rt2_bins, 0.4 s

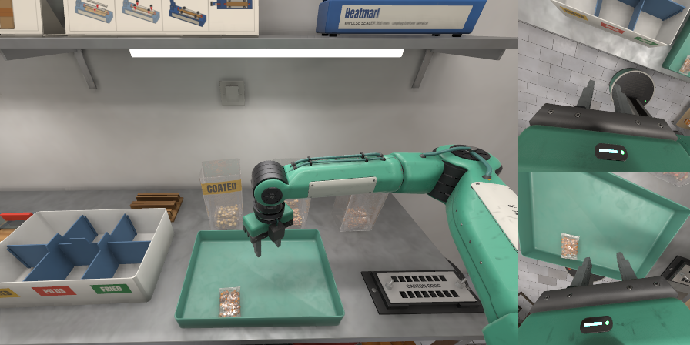R 471 -86 972, 1 -1 -100, 35 -94 1, 48. L 329 471 1124, 15 0 -99, 2 -100 0, 36. Base. Head -9 34. Camera 141 -12 1437, 81 -12 -57, -15 -99 0

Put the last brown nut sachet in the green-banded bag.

0 98 188 97 129 128 82 143 128 128 128 128 128 128 172 128 128 128 128 128
